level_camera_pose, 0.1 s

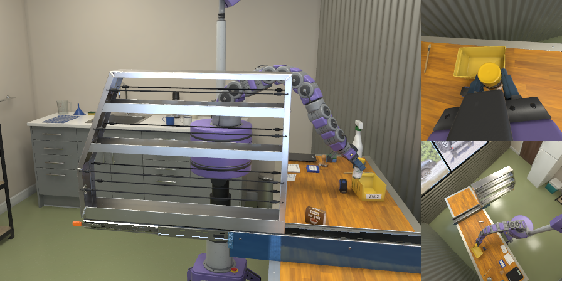R 740 623 1944, 68 72 12, 15 3 -99, 41. Base. Camera 800, 0 25 97, 100 0 0
R685656736568572512515503401041 B500500500

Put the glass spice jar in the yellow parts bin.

R695655744569571514519501402031
